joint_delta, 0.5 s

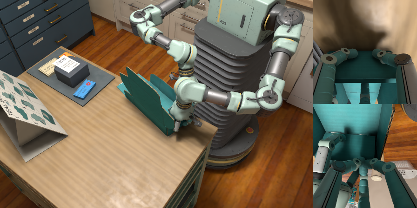R joints 82 12 -86 102 -134 89 98, 473 92 85, 17 32 -93, -84 54 3, 0, tips 0 -8 146, 1 3 142, -11 3 147. L joints 73 25 -75 87 -139 112 49, 538 99 33, 0 -10 -99, 90 43 -5, 39, tips 0 26 147, 22 -13 146, -28 -15 147. Torso joints 316. Base. Camera 1103 551 1031, -44 -46 -77, -71 70 -1

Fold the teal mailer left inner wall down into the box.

R500500500502498501502501t500505498i502498500m515497493 L500501500503500501501499t500502500i503498500m506502500 B500500500
